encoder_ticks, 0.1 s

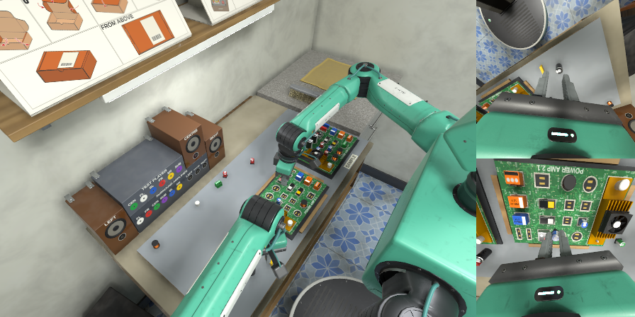R joints 88 35 -95 118 -95 85 -111, 477 -101 89, 0 1 -100, -23 97 0, 14. L joints 96 59 -90 142 -84 91 -138, 362 217 168, 0 0 -100, 66 75 0, 29. Torso joints 647. Base. Camera 199 467 867, 45 -52 -73, -78 -62 -4
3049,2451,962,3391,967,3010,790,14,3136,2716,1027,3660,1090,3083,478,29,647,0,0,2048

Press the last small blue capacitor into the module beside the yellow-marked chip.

3055,2425,942,3439,962,2999,627,0,3135,2716,1026,3660,1087,3082,479,29,649,0,0,2048
